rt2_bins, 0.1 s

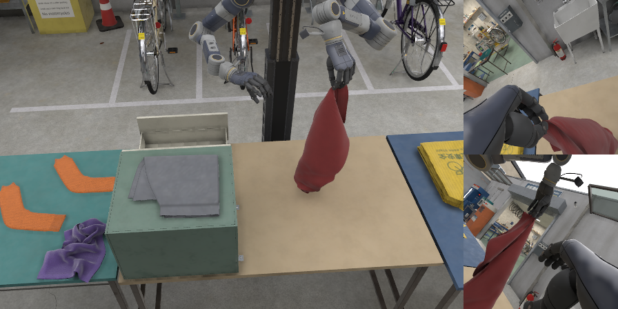R 452 -170 1208, 53 52 -67, 48 47 74, 70, tips 15 4 124, 21 89 126, 4 89 126, -12 90 121, -28 91 108. L 586 54 1345, 1 0 -100, -92 -39 0, 0, tips 16 -44 122, 21 -58 125, 4 -56 124, -12 -54 122, -28 -56 110. Base. Camera 1723 -347 2181, -70 3 -71, 6 100 -2

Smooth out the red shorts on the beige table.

0 128 128 128 128 128 128 69 128 128 128 128 128 128 128 128 128 128 128 128 128 128 128 129 125 128 128 128 138 255 128 127 128 128 128 128 128 128 128 128 129 128 128 129 128 128 128 128
